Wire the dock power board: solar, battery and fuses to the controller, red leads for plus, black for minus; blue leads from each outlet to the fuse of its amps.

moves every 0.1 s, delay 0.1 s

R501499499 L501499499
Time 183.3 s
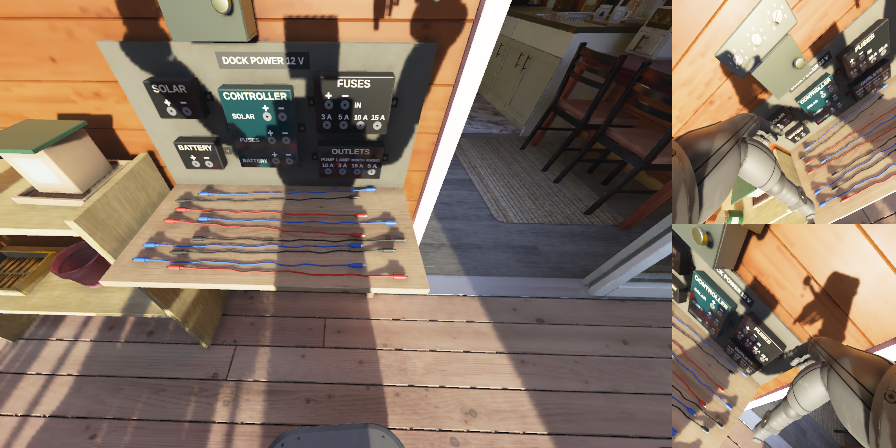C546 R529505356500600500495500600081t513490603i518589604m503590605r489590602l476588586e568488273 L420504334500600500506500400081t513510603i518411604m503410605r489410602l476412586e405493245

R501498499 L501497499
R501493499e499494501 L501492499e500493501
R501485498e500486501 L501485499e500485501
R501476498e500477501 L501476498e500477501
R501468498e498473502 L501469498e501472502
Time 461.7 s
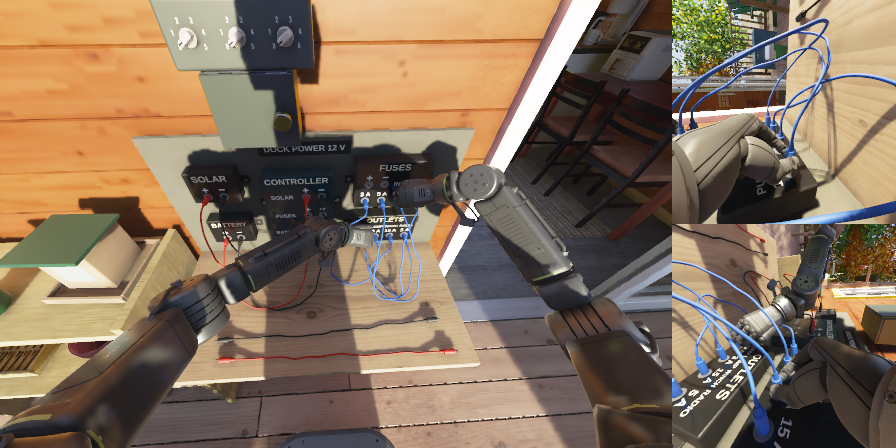C545 R544606372489572569401500484000t515531604i514550605m506538552r491536547l482535543e598597284 L521643371510573568401500515000t519466603i513449606m506462552r491464547l481465542e442598296

L496500505501503500500
L495500505501507500500t493478489i506532482
L494499505500508500500
hold
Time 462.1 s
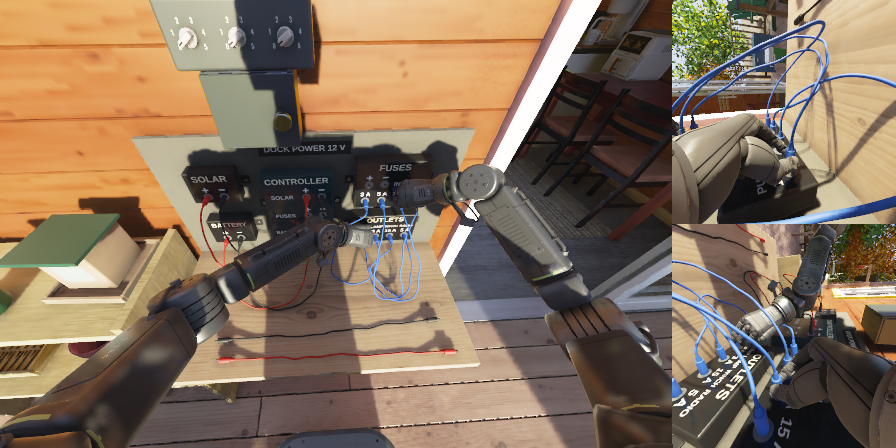C545 R544606372489572569401500484000t515531604i513550605m506538552r491536547l482535543e598597284 L521642371514572568402499520000t518466603i513448606m506462552r491464547l481465542e442597296

hold
Rt499527486i505472485 Lt492479490i506533482
hold
hold
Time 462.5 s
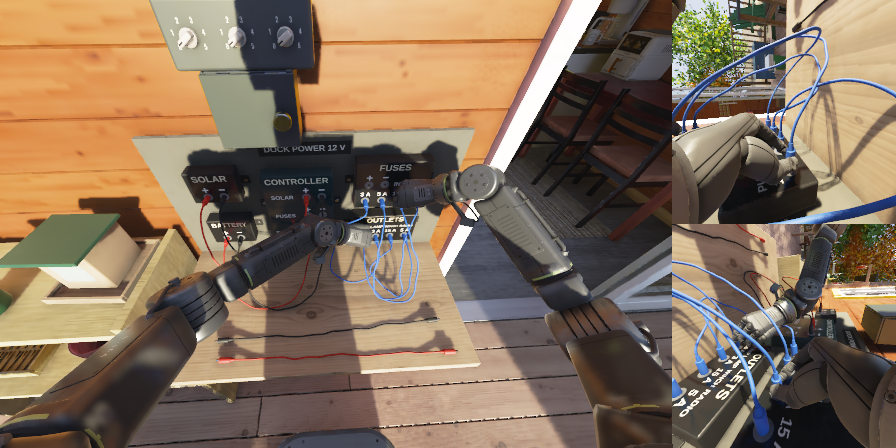C545 R544606372489572569401500484000t515531604i514550605m506538552r491536547l482535543e598597284 L520642371516573567403500523000t517467603i513449606m506462552r491464547l481465542e441597296

hold
hold
Lt492478489
hold
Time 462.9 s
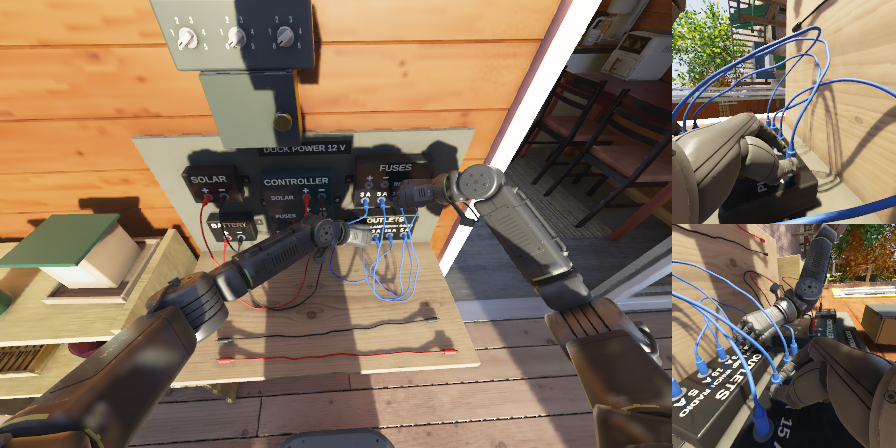C545 R544606372489572569401500484000t514531604i514550605m506538552r491536547l482535543e598597284 L520642371516573567403500523000t516467603i514449606m506462552r491464547l481465542e441597296

hold
hold
hold
R499500499t499522490i504477489 L499500501t495483492i504528486
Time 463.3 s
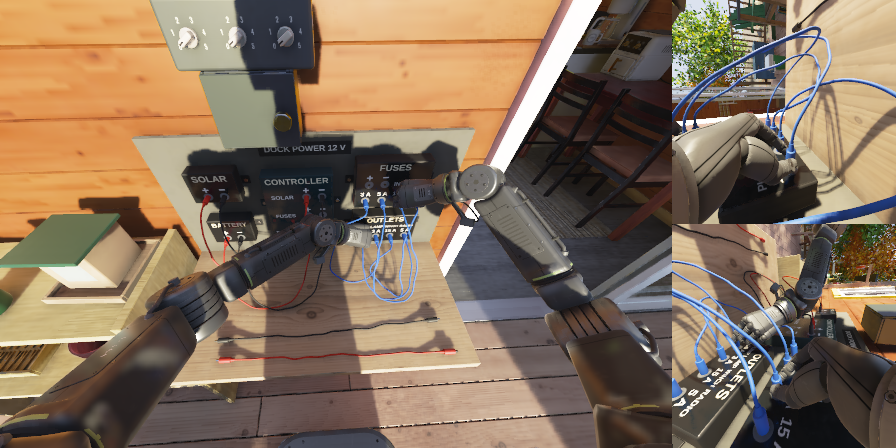C545 R544606372489572569401500484000t514531604i514550605m506538552r491536547l482535543e598597284 L520642371516573567403500523000t515467603i514449606m506462552r491464547l481465542e441597296

R499499496t499509497i501491497 L500500497t497493498i501511497
R499499495t500499500i500501500 L500500496t501500500i499500500
Lt500501500i499498500
Rt500499500i500501500 L500499497i500498500
